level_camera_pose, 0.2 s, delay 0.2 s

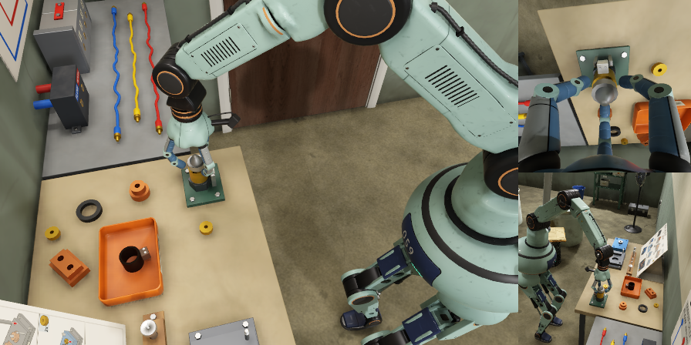R -140 698 574, 0 100 0, -36 0 -93, 49, tips 0 -32 146, 28 16 146, -28 16 146. Base. Camera 794, 0 79 61, 100 0 0
R465675393500600500464500407049t500500500i500500500m500500500 B500500500

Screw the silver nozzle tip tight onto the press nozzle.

R465675393500600500554500416044t500504500i496498500m503498500
